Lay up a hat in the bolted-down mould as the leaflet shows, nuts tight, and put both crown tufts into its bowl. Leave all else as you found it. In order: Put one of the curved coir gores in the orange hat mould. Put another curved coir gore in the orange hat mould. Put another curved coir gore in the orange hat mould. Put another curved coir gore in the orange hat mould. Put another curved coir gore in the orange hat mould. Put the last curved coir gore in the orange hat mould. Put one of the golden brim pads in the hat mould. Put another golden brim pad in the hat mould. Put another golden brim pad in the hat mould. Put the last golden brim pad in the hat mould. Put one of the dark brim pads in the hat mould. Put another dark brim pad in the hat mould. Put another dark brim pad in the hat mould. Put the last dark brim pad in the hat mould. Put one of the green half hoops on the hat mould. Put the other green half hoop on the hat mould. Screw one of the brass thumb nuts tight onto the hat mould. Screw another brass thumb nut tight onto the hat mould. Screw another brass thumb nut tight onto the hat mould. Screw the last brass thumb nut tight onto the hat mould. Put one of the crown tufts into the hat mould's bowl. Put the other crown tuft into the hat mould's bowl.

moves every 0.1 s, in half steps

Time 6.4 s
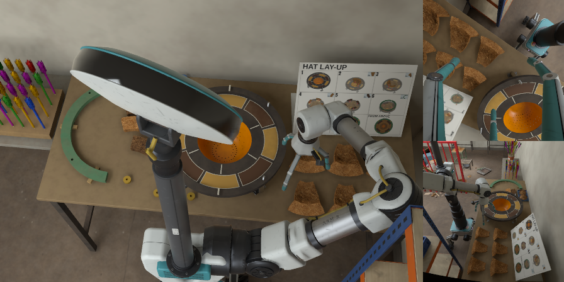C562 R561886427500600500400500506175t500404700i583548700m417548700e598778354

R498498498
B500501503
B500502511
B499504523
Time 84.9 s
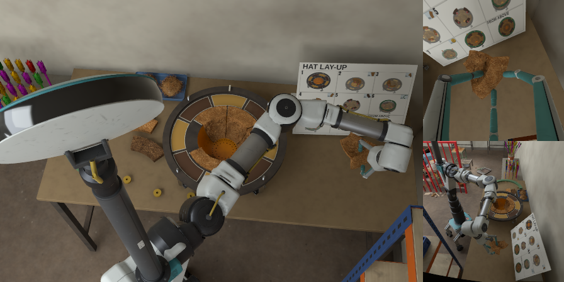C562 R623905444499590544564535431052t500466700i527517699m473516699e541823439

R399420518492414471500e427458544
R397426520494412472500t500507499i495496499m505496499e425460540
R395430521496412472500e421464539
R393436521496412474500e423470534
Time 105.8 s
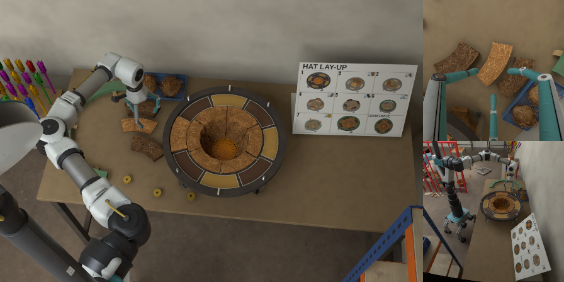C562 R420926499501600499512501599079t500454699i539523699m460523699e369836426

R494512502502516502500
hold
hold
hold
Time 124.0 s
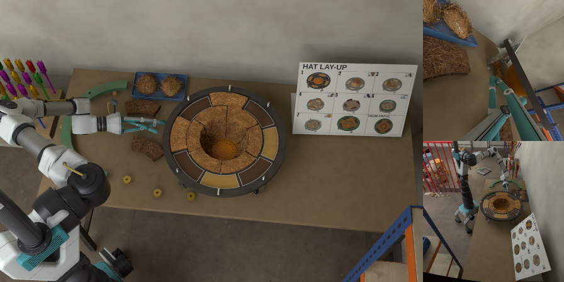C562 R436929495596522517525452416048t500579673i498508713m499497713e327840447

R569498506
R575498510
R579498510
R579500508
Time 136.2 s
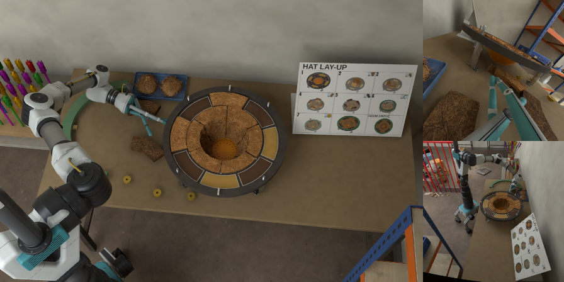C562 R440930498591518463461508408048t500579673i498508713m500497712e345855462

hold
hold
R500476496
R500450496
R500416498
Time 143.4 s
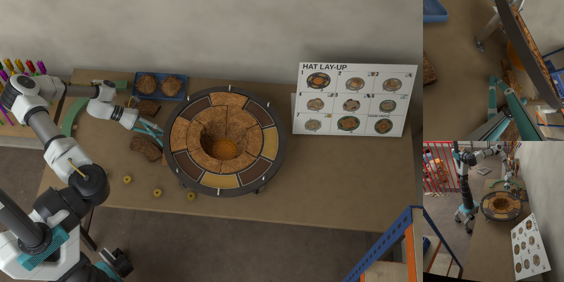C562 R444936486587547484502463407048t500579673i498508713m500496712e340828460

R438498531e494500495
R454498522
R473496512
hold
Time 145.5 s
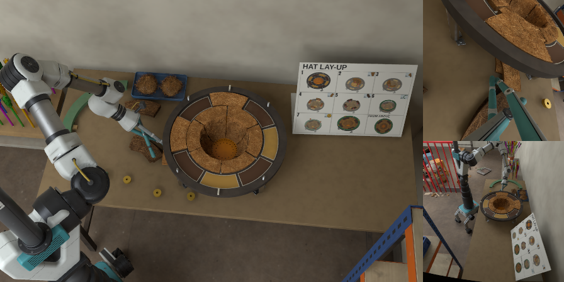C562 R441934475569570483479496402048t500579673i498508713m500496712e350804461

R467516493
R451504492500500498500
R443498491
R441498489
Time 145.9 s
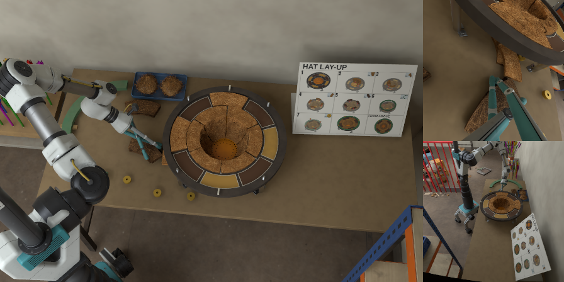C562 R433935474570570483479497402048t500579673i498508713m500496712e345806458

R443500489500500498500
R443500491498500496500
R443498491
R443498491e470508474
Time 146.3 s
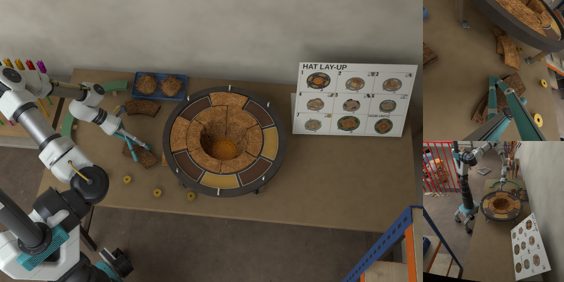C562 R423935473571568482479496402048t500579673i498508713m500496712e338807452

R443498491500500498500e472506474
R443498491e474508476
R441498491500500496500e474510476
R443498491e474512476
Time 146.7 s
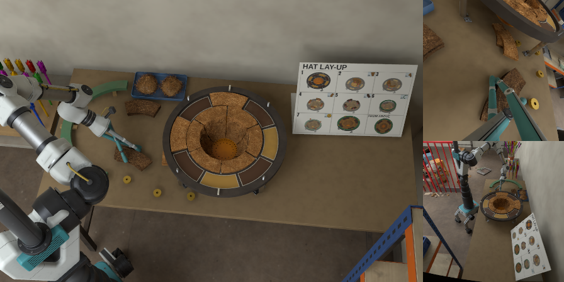C562 R413935471572567482479496402048t500579673i498508713m500496712e333807447

R443498491e474514476
R445498490500502498500e476508474
R449496490e480506478
R461488493500500498500e487504485
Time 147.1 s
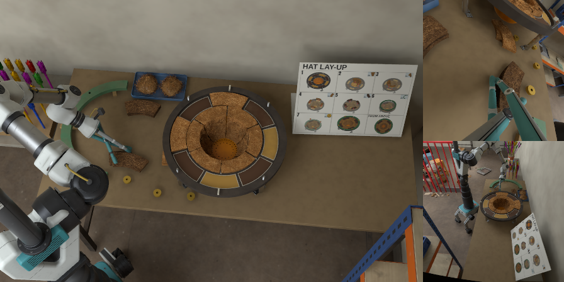C562 R404935470573566482479496402048t500579673i498508713m500496712e328808442

R479478494
R496470496
R504464498
R506460498
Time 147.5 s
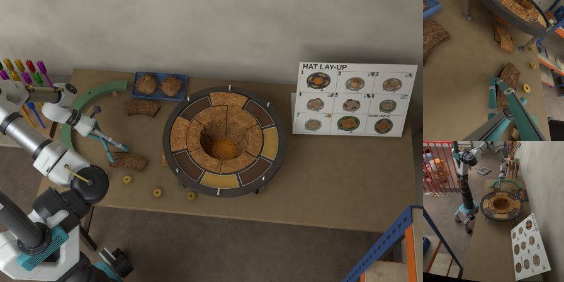C562 R403930470573566482479496402048t500579673i498508713m500496712e327805439

R504454500
R502458498
hold
hold
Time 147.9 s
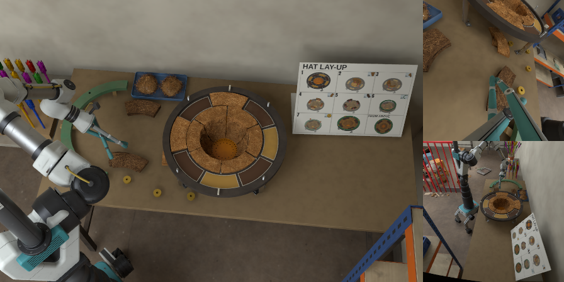C562 R403925470573566482479496402048t500579673i498508713m500496712e328800437

hold
hold
R520502496500506494500
R540506497499514486500
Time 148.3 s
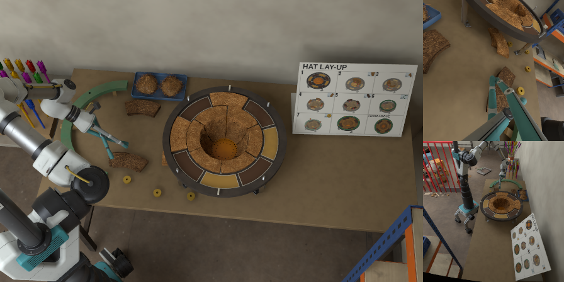C562 R405925470574564480477497403048t500579673i498508713m500496712e328801437

R558512495499518482500
R564514497498518480500
R566514495500518478500
R566514495500518478500
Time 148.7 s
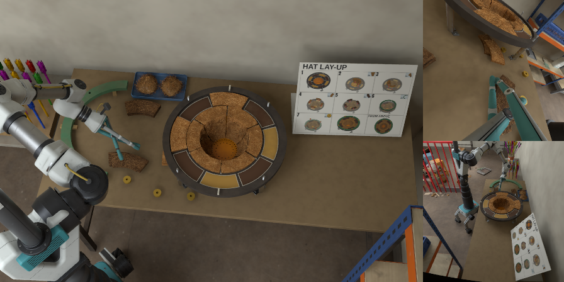C562 R416927469578555471466499406048t500579673i498508713m500496712e328811443

R566514495500518476500
R566514495500516476500
R566514493500514478500e519574539
R565512491502514480500
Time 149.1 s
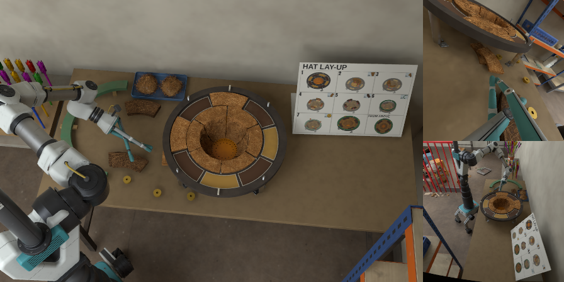C562 R427929468582544463457504410048t500579673i498508713m500496712e330824449

R569508482501510486500
R570504474
R571500464
R571500462
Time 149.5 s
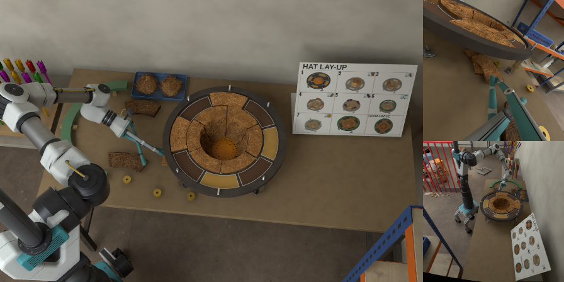C562 R439930464583540461455507411048t500579673i498508713m500496712e333830454

R573500462
R573500462
R571500462
R567500464e534512529
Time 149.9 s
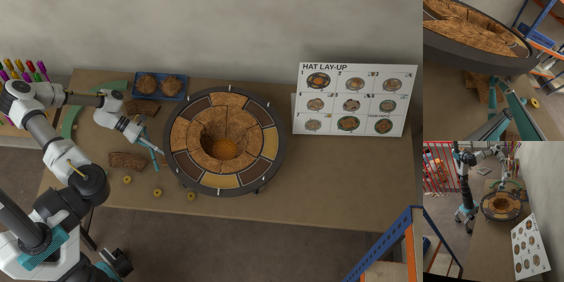C562 R452930458583540461455507411048t500579673i498508713m500496712e337832458

R552504472e528512524
R536508479e524512520
R519514486502500502500
R507516493
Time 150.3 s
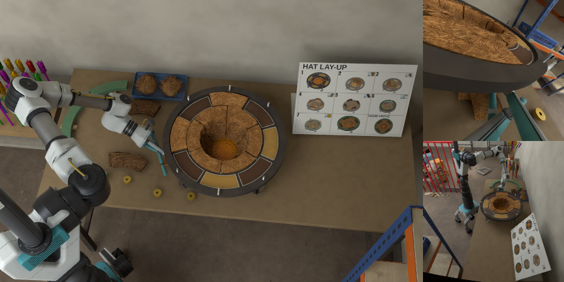C562 R458932455582541461454507411048t500579673i498508713m500496712e342833461

R502518498
R496516502502500502500
R487510513
R476504526
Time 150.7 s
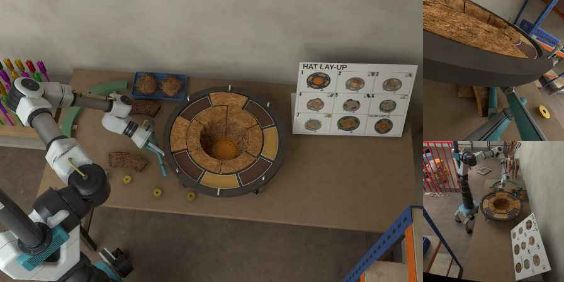C562 R457935456582542461454507411049t500579673i499508713m504496712e342835462

R467502537m496503501
R461500541m495504501
R459500541m494504501
R461498537m493505502
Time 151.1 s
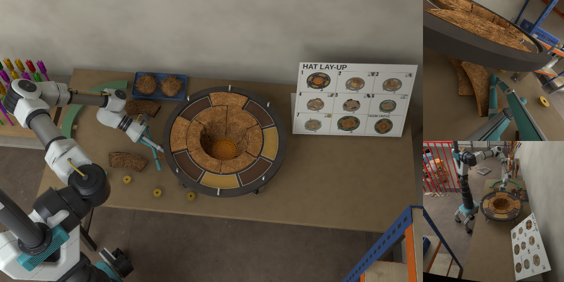C562 R451935463582542461454507411050t500579673i499509713m505496711e341834461

R472498526
R483498513m492505502
Rm492505502
Rm491505502
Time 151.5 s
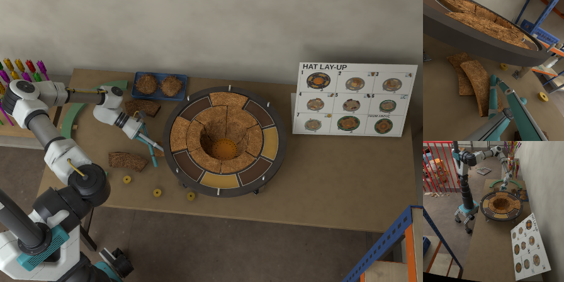C562 R448935465582542461454507411049t500579673i498509713m503497711e339834460

hold
Rm491506503
R491500507500498500500
R478502520m490506503
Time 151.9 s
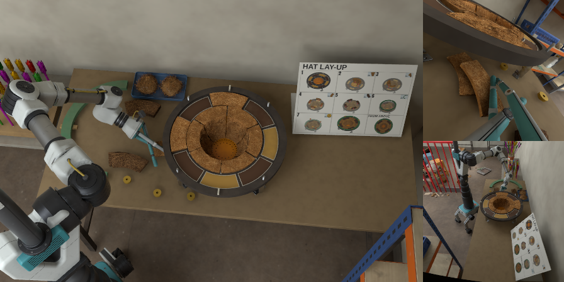C562 R448935466582542461455507411048t500579673i498510713m501498713e339834460

R464504531
R457502538m489506502
R453502536e498504498
R451500536m488506502
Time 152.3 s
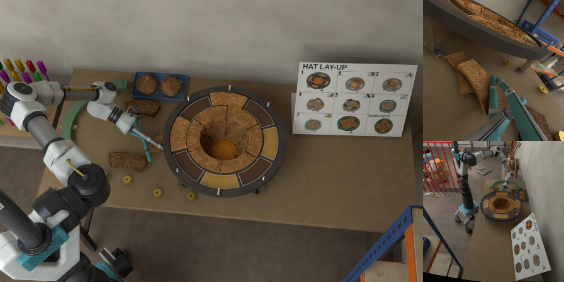C562 R441935472582542462455507411049t500579673i498510713m503498712e338835458

R451502534
R451502534
R448502532m486506503
R446502530
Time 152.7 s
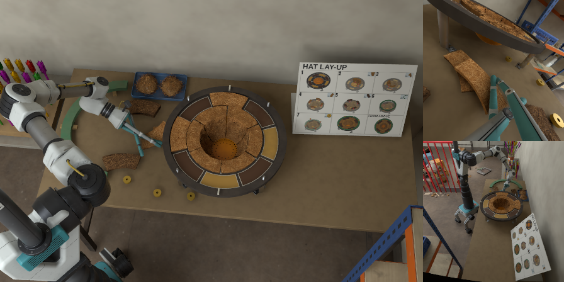C562 R433935478582542462455507411049t500579673i498510713m503498712e337835457

R446502528m485506503
R446502528
R446502526t500499501m484506503
R444502525
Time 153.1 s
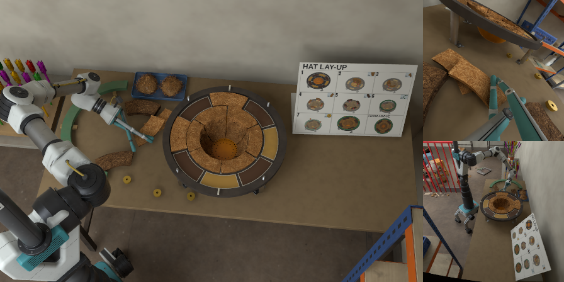C562 R424935482582542462455507411048t500578675i498510713m503498712e335836456

R444502525t500499501m483507504
R442502523t500502498m483507504e500508498
R447500518m483507503
R459494513m483507503
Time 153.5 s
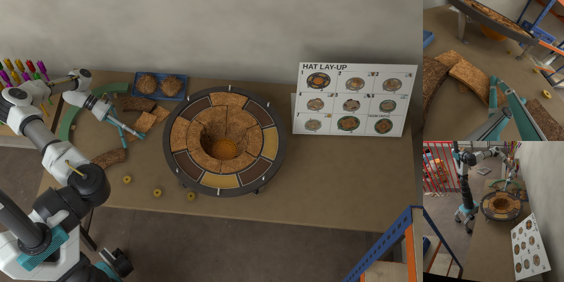C562 R416935486582542462455507411048t500578674i498510713m501498712e334837455

R474486506500500500500
R484478503500500498500t500501499
R492468501m487507502
R496460498500500496500
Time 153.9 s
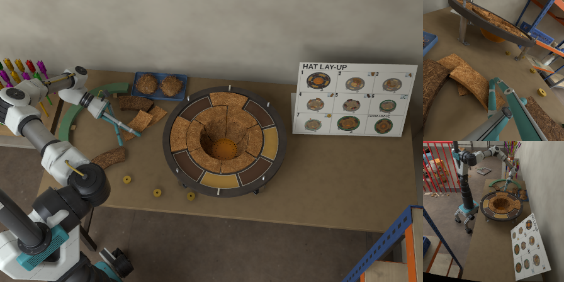C562 R413932487583541462455507411054t500580672i498507713m487503715e333836454

R498442498m501502500
R500416496m512495498
R500388496m508497499e493424485
R500364496m508497498e494406478
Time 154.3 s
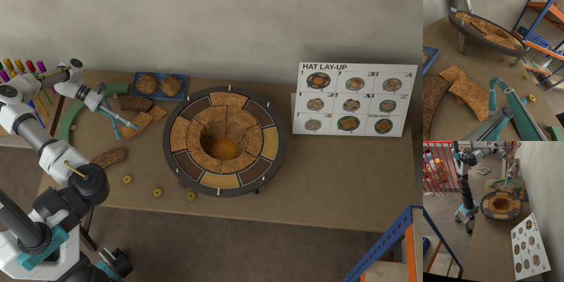C562 R413917487583540462456507411051t500580672i499506713m490502714e331827451

R502358496m509498498e496406474
R502366498m508498499e498418476
R502394496m505500499e503438482
R500424498m506500499
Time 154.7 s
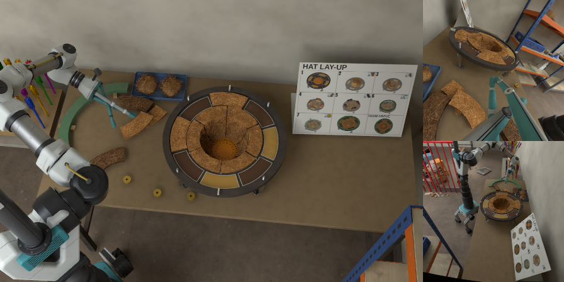C562 R413896487583541462456508411048t500580672i499508713m497498713e330811446

R500454498
Rm503501500
R500490496
hold
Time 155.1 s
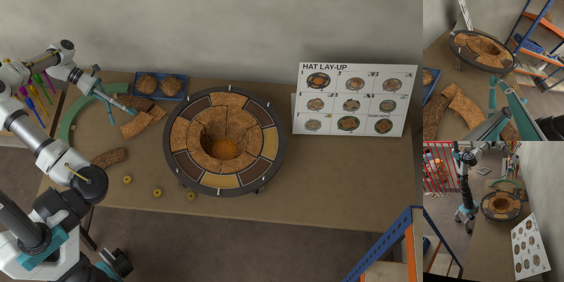C562 R413892487583540462456507411048t500580672i499508713m499497713e330808444

hold
hold
R516498479500500498500
R535498457500500494500
R560498429499498490500
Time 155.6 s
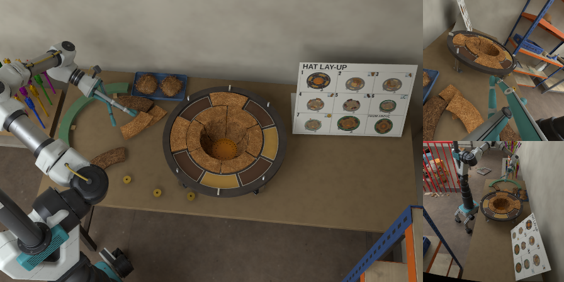C562 R416892484584539462455508411048t500580672i499508713m499496713e329808443

R575504412499498488500e485510485
R575528412499498488500e488526497
R562556425499498490500e493544511
R538586453
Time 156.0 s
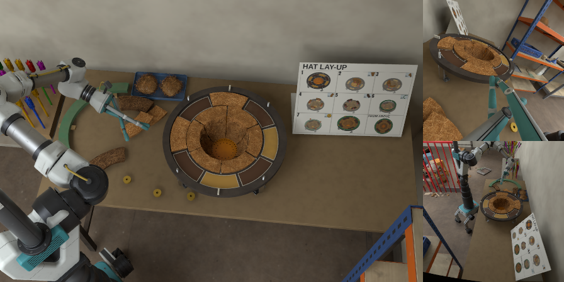C562 R428896471587533462457510410048t500580672i499508713m499496713e327811441

R518604474
R503614492
R500616496e513592535
R500612496e515590531
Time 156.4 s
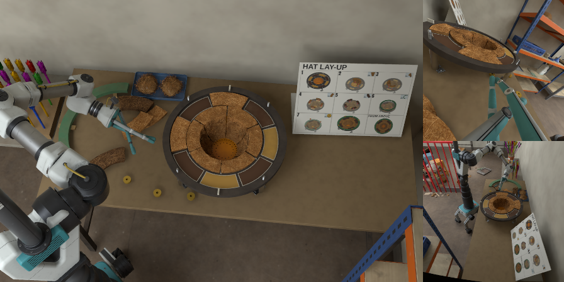C562 R430915468587531462458511410048t500580672i499508713m499496713e327826446

R500600498e518580529
R500576496
R500550496
R500526496
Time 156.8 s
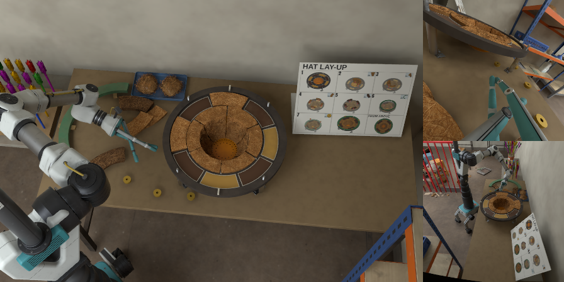C562 R430929468587531462458511410048t500580672i499508713m499496713e329837449

hold
hold
hold
hold
R521496486500498500500
